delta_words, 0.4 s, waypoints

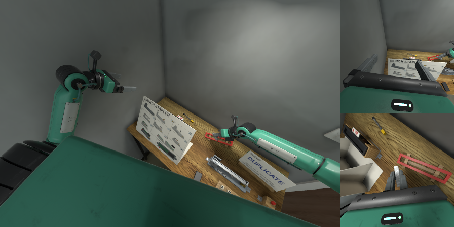R 307 715 359, -39 87 31, 92 35 18, 12. L -214 362 460, 53 57 63, 73 9 -68, 110. Base. Camera 836, 0 80 60, 100 0 0

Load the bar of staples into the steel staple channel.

R right 52 up 13 near 150 tipaway 10 ccw 25 tipright 4 close 12 L right 0 tipaway 0 B500500500
